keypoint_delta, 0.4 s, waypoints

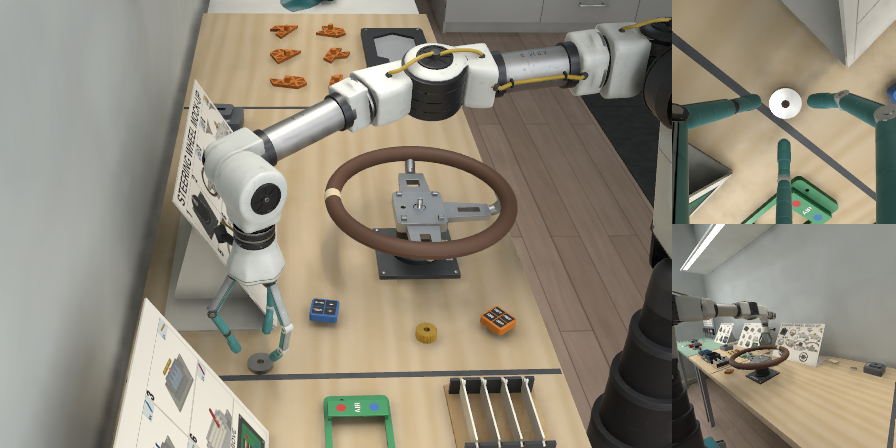R -99 906 958, 0 100 0, 97 0 25, 56, tips 0 -34 200, 30 17 200, -30 17 199. Base. Camera 957, 1 58 82, 100 -2 0

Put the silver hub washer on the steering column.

R501540502t500500499i500500500m500500500 B500500500
